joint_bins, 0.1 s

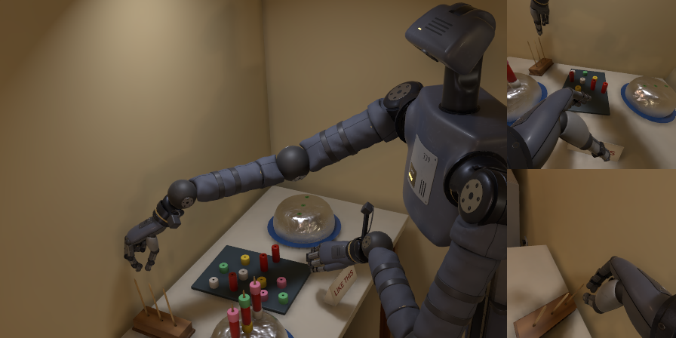R joints 59 14 -45 48 32 -50 27, 777 -162 997, 12 11 -99, 99 -1 12, 7, tips 14 32 124, 16 56 125, 4 53 124, -10 40 66, -22 39 60. L joints 22 11 -87 111 -11 -58 100, 271 -197 926, -15 -65 -75, -98 22 0, 96, tips 15 12 123, 21 -106 124, 4 -106 125, -13 -107 122, -28 -104 102. Torso joints 827. Camera 559 1065 1907, -6 -88 -48, -99 11 -7

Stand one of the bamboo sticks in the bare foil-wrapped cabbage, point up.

129 126 128 126 122 127 136 19 128 128 128 128 128 128 128 128 128 128 128 128 128 128 128 128 128 128 128 128 128 128 255 128 128 128 128 128 128 128 128 128 128 128 128 128 128 128 128
